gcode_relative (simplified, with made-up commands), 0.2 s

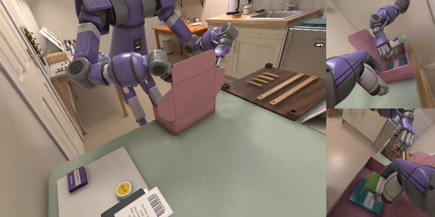R 447 -65 880, -1 0 -100, 11 99 0, 49, tips 15 19 124, 21 84 126, 5 84 125, -12 85 121. L 460 137 922, 9 -33 -94, -25 91 -34, 46, tips 15 -16 124, 21 -77 125, 4 -77 125, -13 -78 121. Base. Camera 906 -501 1261, -68 48 -56, 64 75 -14

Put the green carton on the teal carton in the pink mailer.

T1 G91 G1 X0.0 Y2.2 Z-33.0 A0.0 B0.0 C0.4 S34.3
T2 G91 G1 X0.0 Y0.0 Z0.0 A0.0 B0.0 C0.0 S45.9
